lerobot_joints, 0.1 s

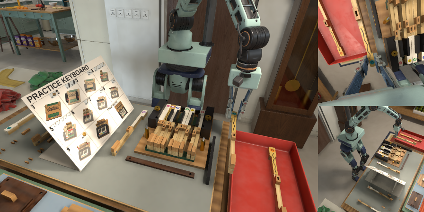R joints -38 42 1 91 -1 47 39, 452 342 144, 0 0 -100, 2 -100 0, 21. Torso joints 437. Base. Camera 1150 294 579, -79 -30 -54, -35 94 0
{"j1.pos": -38.1, "j2.pos": 41.7, "j3.pos": 1.3, "j4.pos": 91.3, "j5.pos": -1.1, "j6.pos": 47.1, "j7.pos": 38.5, "grip.pos": 15, "t1.pos": 437.0, "forward.pos": 0.0, "left.pos": 0.0, "turn_left.pos": 0.0}

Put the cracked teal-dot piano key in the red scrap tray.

{"j1.pos": -41.0, "j2.pos": 47.8, "j3.pos": 1.3, "j4.pos": 79.6, "j5.pos": -1.0, "j6.pos": 52.3, "j7.pos": 41.4, "grip.pos": 7, "t1.pos": 437.0, "forward.pos": 0.0, "left.pos": -0.1, "turn_left.pos": 0.0}
